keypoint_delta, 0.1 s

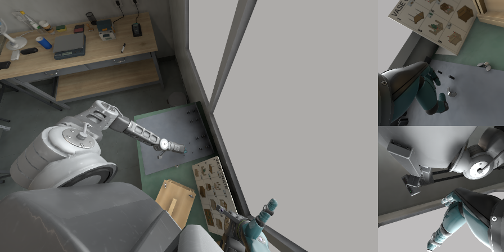R 181 306 -103, 33 -72 62, -31 -70 -65, 96, tips 15 -12 123, 21 106 124, 4 106 125, -13 107 122. L -64 963 182, 6 97 24, -98 0 22, 12, tips 18 -28 107, 18 -66 108, 7 -43 75, -10 -40 66. Base. Head 45 69. Camera 1013, 0 93 36, 100 0 0

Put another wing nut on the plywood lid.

R500500500t500500500i500500500m500500500r500500500 L492501500528498507514498494t500500499i500500499m500500500r500500500 B500500500 E500500
